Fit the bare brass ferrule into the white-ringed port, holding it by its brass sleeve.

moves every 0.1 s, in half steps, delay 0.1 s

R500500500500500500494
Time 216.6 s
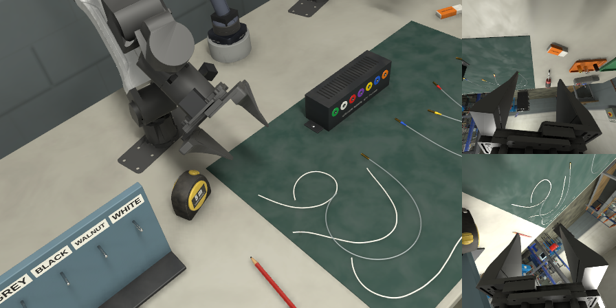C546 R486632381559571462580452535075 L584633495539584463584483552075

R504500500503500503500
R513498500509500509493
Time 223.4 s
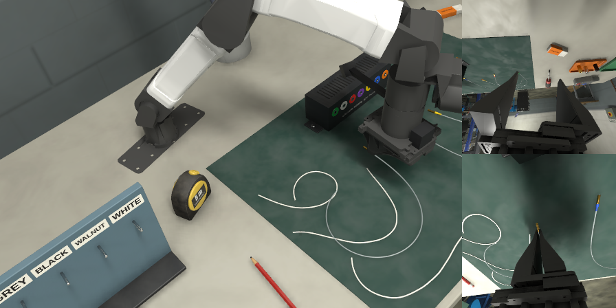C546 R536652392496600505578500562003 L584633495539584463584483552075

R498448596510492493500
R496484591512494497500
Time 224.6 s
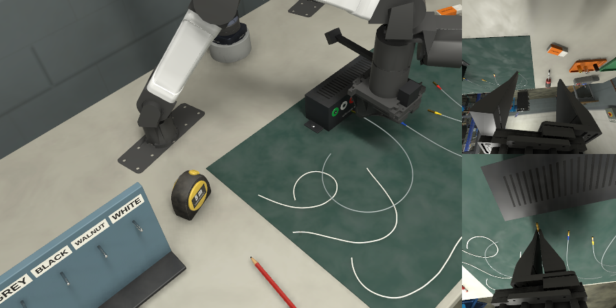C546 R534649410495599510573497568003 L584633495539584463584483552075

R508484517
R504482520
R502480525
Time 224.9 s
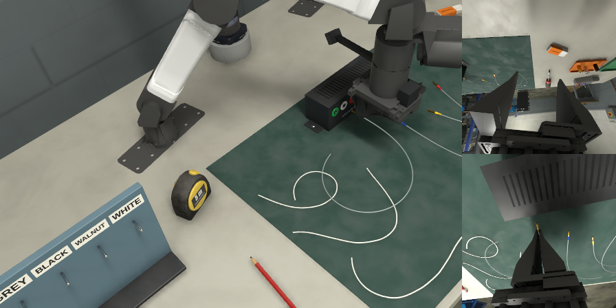C546 R534649410495599510573497568003 L584633495539584463584483552075

R503478528503502488500
R504476526
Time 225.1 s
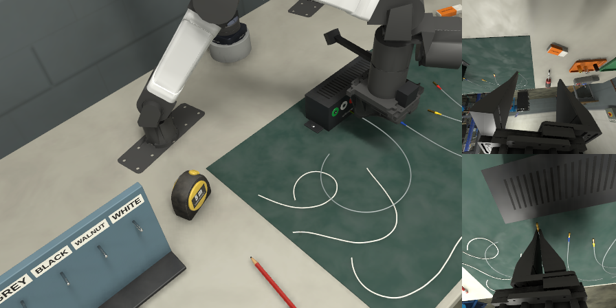C546 R533650410494599510573497568003 L584633495539584463584483552075

R504478524
R506480520
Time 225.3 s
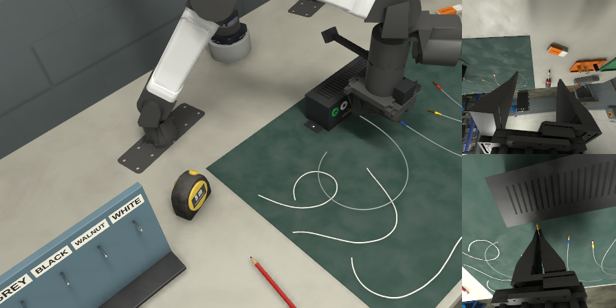C546 R533649412495599510573497568003 L584633495539584463584483552075

R510482518
R510482516
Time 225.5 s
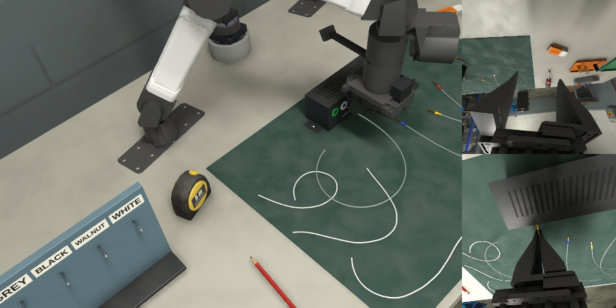C546 R532649413495599511573496568003 L584633495539584463584483552075

hold
hold
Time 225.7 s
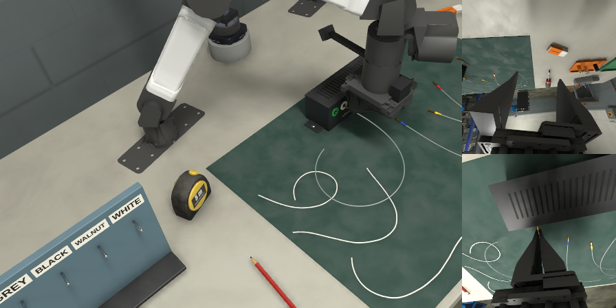C546 R532649413495599511573496568003 L584633495539584463584483552075

hold
R499484508499502497500
R487488505496500505500
R482488505495500506500
R481488509494500508500
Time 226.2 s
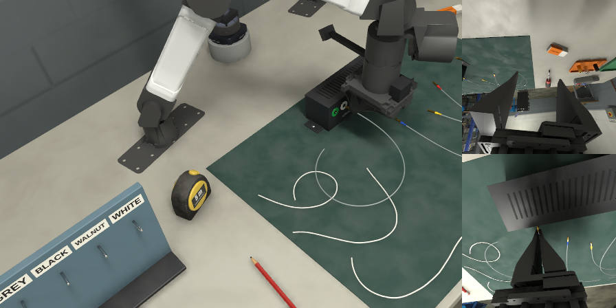C546 R532649413495599511573496568003 L584633495539584463584483552075

R478488510494500508500
R474486514495500511500
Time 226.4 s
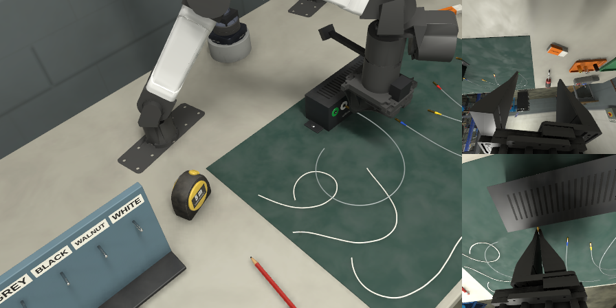C546 R532649413494599510573497568003 L584633495539584463584483552075

R470486517499500513500
R467484520500502513500
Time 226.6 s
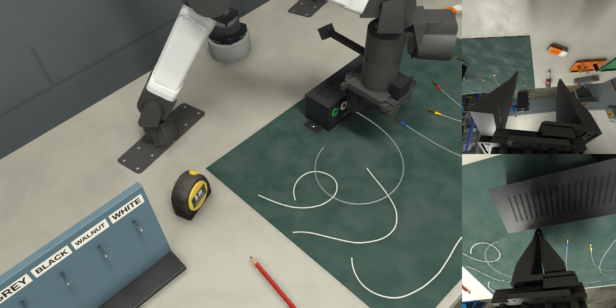C546 R531649414493599509573499569003 L584633495539584463584483552075

R469484521502500514500
R469484519
